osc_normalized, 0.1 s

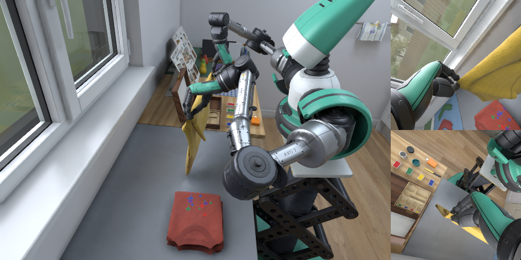R 378 -261 358, 48 -7 -88, -87 11 -48, 0, tips 14 40 125, 22 51 126, 4 51 126, -13 47 121, -27 49 110. L 433 117 358, 28 23 -93, -96 14 -26, 0, tips 15 -47 122, 24 -56 127, 4 -42 123, -12 -47 122, -28 -49 110. Base. Camera 356 834 783, 7 -83 -56, -99 -11 4

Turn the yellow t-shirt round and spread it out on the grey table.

[0.016, -0.007, 0.003, -0.008, -0.007, 0.026, 1.00, 0.000, 0.000, 0.000, 0.000, 0.000, 0.000, 0.000, 0.000, 0.000, 0.000, 0.000, 0.000, 0.000, 0.000, 0.000, -0.023, 0.000, 0.003, 0.000, -0.001, 0.028, 1.00, 0.000, 0.000, 0.000, 0.000, 0.000, 0.000, 0.000, 0.000, 0.000, 0.000, 0.000, 0.000, 0.000, 0.000, 0.000, 0.000, 0.000, 0.000]
